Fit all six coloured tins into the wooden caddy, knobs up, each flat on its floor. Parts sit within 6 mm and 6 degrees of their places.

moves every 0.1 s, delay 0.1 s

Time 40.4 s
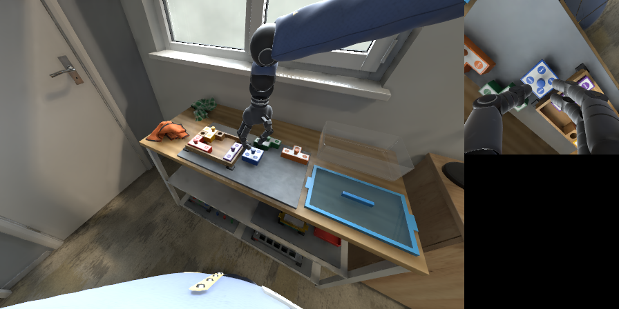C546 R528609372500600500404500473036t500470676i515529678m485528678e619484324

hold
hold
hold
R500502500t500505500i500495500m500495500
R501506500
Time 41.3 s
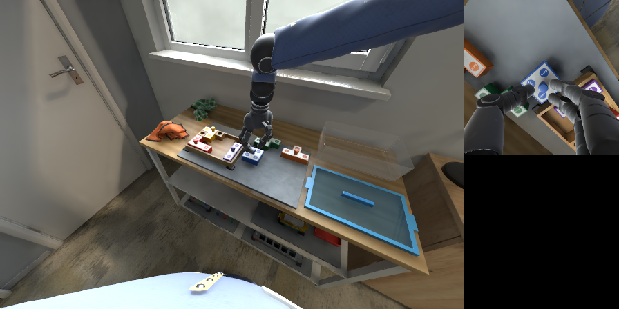C546 R529614372500600500404500472025t500476676i515523678m485523678e619488326

R499507499t500505500i500495500m500495500
R499504499t500505500i500495500m500495500
Ri500495500m500495500
Rt500505500i500495500m500499500
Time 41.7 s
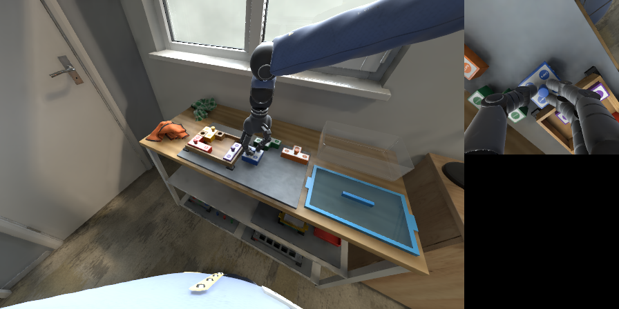C546 R529618372500600500404500472013t500482676i515517678m485517678e619491327

R499499500t500499500i500498500
Rt500504498i500497498m500495498
Rt500508496i500494497m500492497
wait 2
R499494499
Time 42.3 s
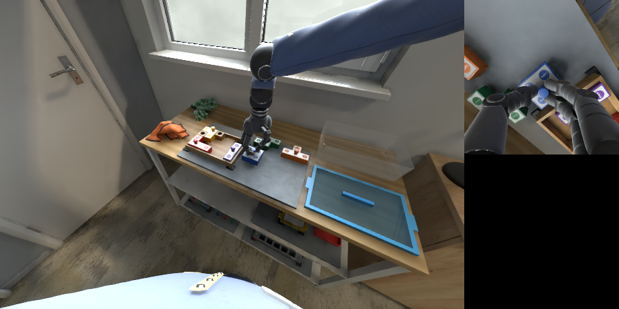C546 R529618372500600500404500472009t500484676i515514678m485515678e619491327

R499488499e501493496
R499479499e501488493
R498472499e500485491
R492469500t500509497i500494498m500493498e496485493
